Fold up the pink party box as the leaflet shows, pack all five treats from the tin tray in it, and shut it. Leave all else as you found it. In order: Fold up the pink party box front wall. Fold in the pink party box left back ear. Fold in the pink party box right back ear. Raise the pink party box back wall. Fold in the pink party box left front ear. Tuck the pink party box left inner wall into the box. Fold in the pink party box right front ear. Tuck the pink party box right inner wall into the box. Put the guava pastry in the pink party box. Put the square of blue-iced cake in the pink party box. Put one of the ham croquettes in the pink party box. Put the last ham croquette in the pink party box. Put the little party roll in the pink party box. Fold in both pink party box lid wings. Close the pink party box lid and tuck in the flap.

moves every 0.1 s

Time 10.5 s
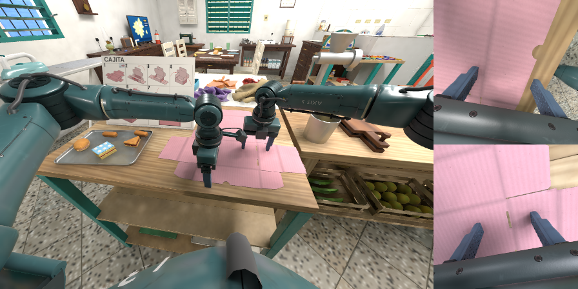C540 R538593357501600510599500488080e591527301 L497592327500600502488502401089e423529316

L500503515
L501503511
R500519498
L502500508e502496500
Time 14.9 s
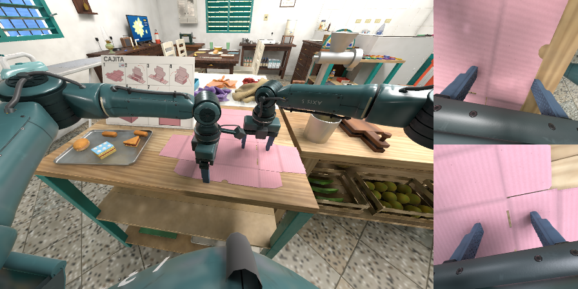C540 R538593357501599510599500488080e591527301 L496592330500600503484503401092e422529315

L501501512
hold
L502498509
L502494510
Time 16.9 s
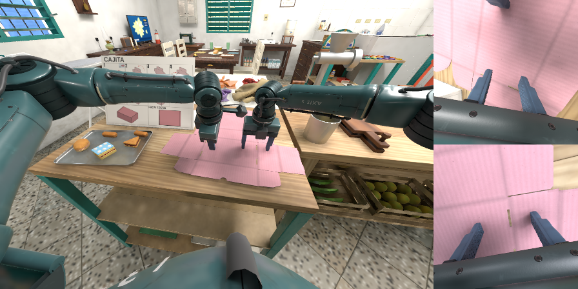C540 R538593357501599510599500488080e591527300 L499581351505594534485534407045e424524315

L501517508
L501511504
L501510502
L500509502
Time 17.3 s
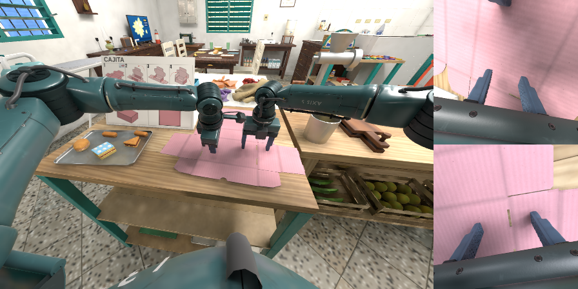C540 R538593357501599510599500488080e591527300 L499587353505594534485534407045e424527316

L500506502
hold
hold
hold
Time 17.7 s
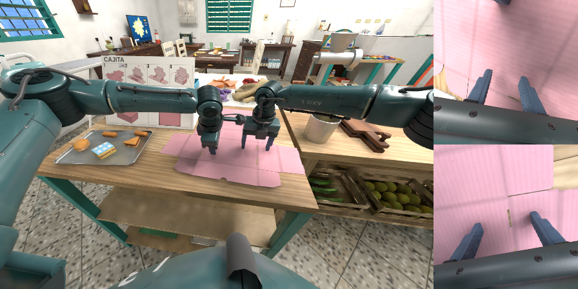C540 R538593357501599510599500488080e591527300 L499588353505594534485534407045e424527316

L497488485494500501540e498489497
L494477467488500502540e494482494
L492484452483500503540
L491501445480500503540
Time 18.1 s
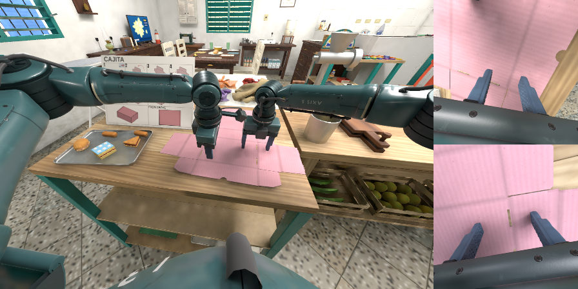C540 R538593357501599510599500488080e590527300 L497582337502599516485516403046e422523314

L493517457484500503540
L496528475490500502540
L499529490
L500523498
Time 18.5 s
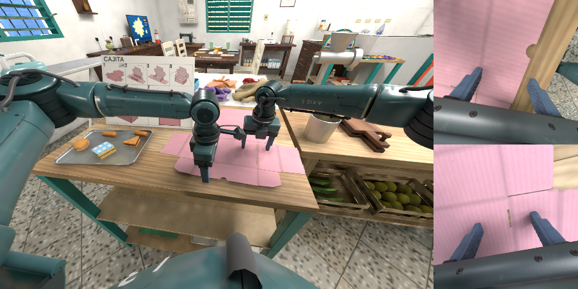C540 R538593357501599510599500488080e591527300 L495590327500600504485504401077e421528315

L500514501
hold
hold
R500521498 L499501506507502499500e498494498
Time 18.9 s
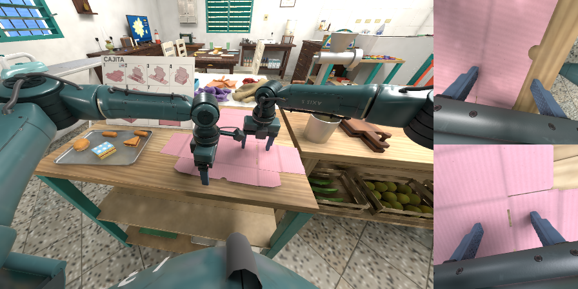C540 R538593357501599510599500488080e591527301 L495592328501600504484504401089e421529315

R500523500 L499495513514503498500
L499496517512503498500
L501500514
L502501512501500500500
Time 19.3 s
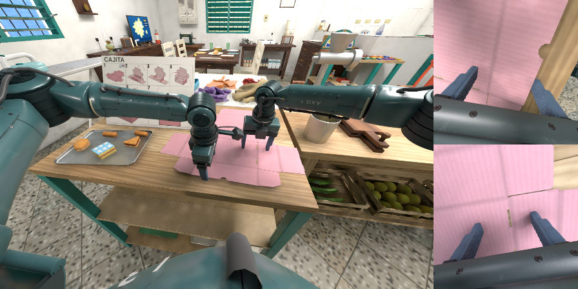C540 R538593357501600509599500488080e590527301 L495591333503599516481516403091e420527314

L502502510
L502501510
hold
L502501508
hold
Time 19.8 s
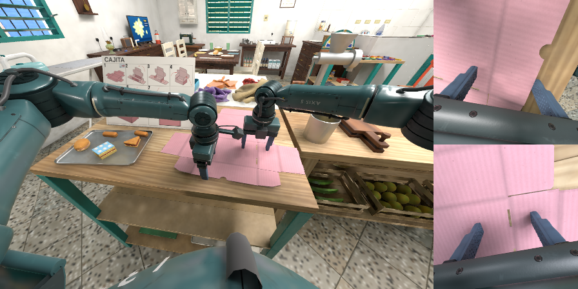C540 R538593358501600510599500487080e590527301 L495591333502599515481515403092e420527315

L502499508503499499500
L502491509510499498500
L503481511516499496500
L504478514514499496500
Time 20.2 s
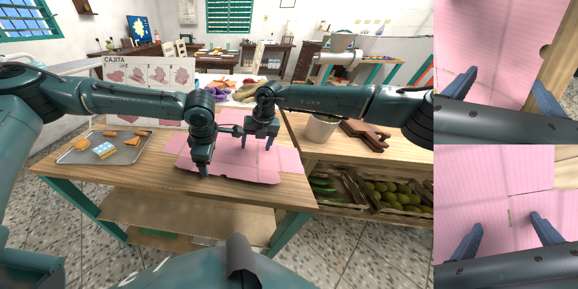C540 R538593358501600510599500487080e590527301 L495585334505596528481528406092e419525314

L505479518
L506482522
L505487524500500500475
L506492533501500500500e509496502
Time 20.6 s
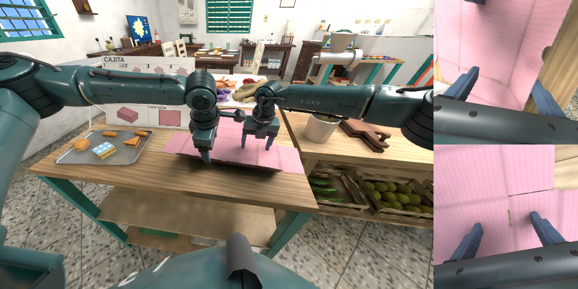C540 R538593358501600510599500487080e590527301 L497578342505595530481531407082e419522313

L508496540503499499465e511498503
L506503530503499499500
L503511517502500499476
L503517512
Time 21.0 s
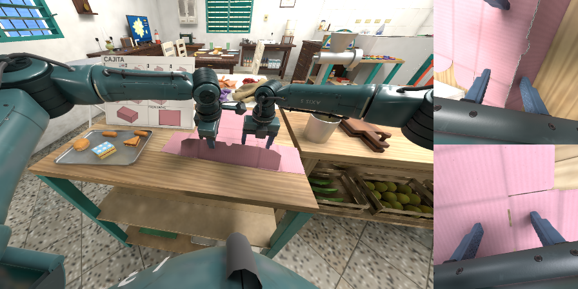C540 R538593358501600510599500487080e590527301 L499580352507594534482534408046e423522314

L503521513
L502519510
L500515505
L500516503
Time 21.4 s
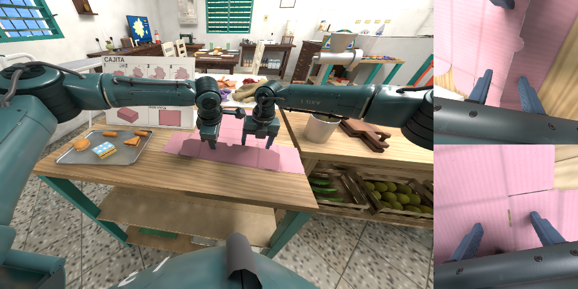C540 R538593358501600510599500487080e590527301 L500584356507594535483535408044e424525316

L500518502
hold
L499516501
hold
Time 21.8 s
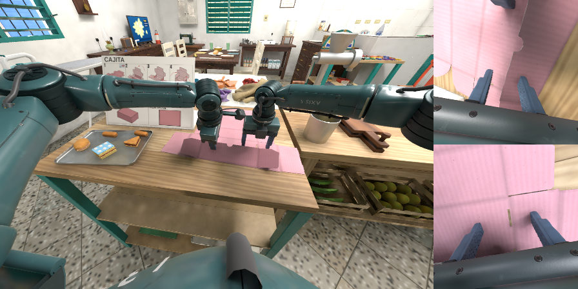C540 R538593358501599510599500487080e590527301 L500585356507593535483536408043e424526316

hold
hold
hold
hold
